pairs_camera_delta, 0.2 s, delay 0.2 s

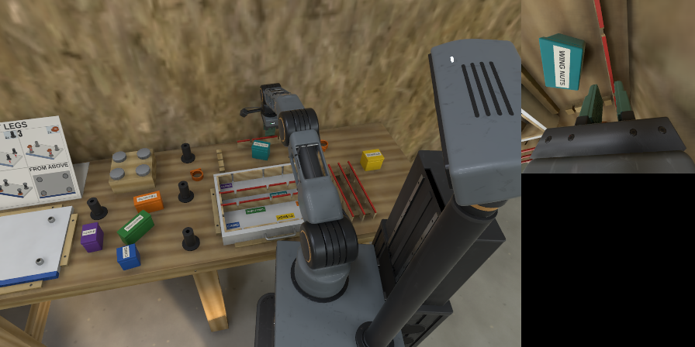R 34 -177 1360, -2 58 81, -20 -80 57, 22. Base. Camera 957, -1 -69 -73

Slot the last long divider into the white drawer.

position x=-1 y=+19 z=+30 | base forward=+0 left=+0 turn_left=+0.0
